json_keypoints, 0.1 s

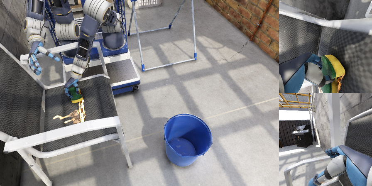R 644 -207 753, 66 55 -51, 71 -67 20, 81, tips 13 -10 103, 18 89 104, 3 90 105, -11 90 102. L 515 -190 399, 46 4 -89, -1 100 5, 16, tips 11 -19 103, 15 -47 103, 4 -48 104, -11 -50 103. Camera 1330 -17 1278, -62 18 -77, 30 96 -1
{"right": {"points": [564.7, -273.0, 813.6, 608.4, -173.0, 742.7, 680.1, -240.6, 763.1], "thumb": [12.5, -10.3, 103.3], "index": [17.8, 89.0, 104.3], "middle": [3.3, 89.6, 105.3], "ring": [-10.6, 89.9, 102.2]}, "left": {"points": [460.4, -195.0, 505.7, 515.1, -171.7, 399.9, 515.3, -208.0, 398.3], "thumb": [11.0, -18.8, 103.4], "index": [15.4, -47.1, 103.5], "middle": [3.7, -48.3, 104.0], "ring": [-11.0, -50.1, 103.4]}}

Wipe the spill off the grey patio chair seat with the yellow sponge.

{"right": {"points": [564.6, -273.0, 813.8, 608.3, -173.0, 742.9, 680.0, -240.5, 763.3]}, "left": {"points": [461.4, -194.7, 502.1, 515.7, -179.1, 395.7, 515.8, -200.4, 394.8], "thumb": [15.0, -43.7, 95.9], "index": [16.5, -31.7, 98.6], "middle": [3.9, -38.5, 100.7], "ring": [-10.3, -43.8, 100.3]}}
